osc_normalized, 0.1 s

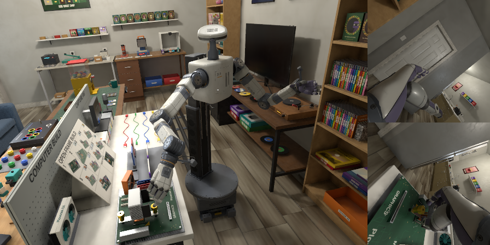R 447 -832 89, -27 -46 -85, 76 -64 11, 20, tips 15 23 124, 15 71 125, 6 44 73, -10 40 64, -22 40 57. L 621 32 352, -2 -98 17, -98 -1 -19, 96, tips 15 12 123, 21 -106 124, 4 -106 125, -13 -107 122, -28 -104 102. Base. Camera 1047 -1182 740, -68 60 -43, 69 72 -8

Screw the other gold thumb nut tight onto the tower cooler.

[-0.007, 0.021, 0.004, 0.028, -0.087, -0.148, 0.58, 0.000, 0.000, 0.000, 0.000, 0.000, 0.000, 0.000, 0.000, 0.000, 0.000, 0.000, 0.000, 0.000, 0.000, 0.000, 0.000, 0.000, 0.000, 0.000, 0.000, 0.000, -1.00, 0.000, 0.000, 0.000, 0.000, 0.000, 0.000, 0.000, 0.000, 0.000, 0.000, 0.000, 0.000, 0.000, 0.000, 0.000, 0.000, 0.000, 0.000]
